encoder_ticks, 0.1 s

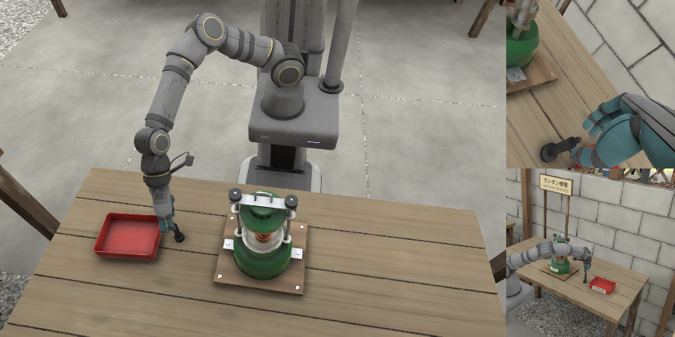R joints 73 54 55 85 -23 33 -38, 537 -242 103, 0 0 -100, 98 21 0, 25, tips 13 20 104, 18 59 105, 3 58 105. Torso joints 475. Base. Camera 907 44 868, -59 -11 -80, -15 99 -2
2879,2659,2676,3016,1791,2428,1617,25,13,20,104,18,59,105,3,58,105,475,0,0,2048

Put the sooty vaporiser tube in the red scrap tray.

2868,2692,2651,3022,1778,2389,1609,26,12,20,104,18,58,105,3,59,105,475,0,0,2048
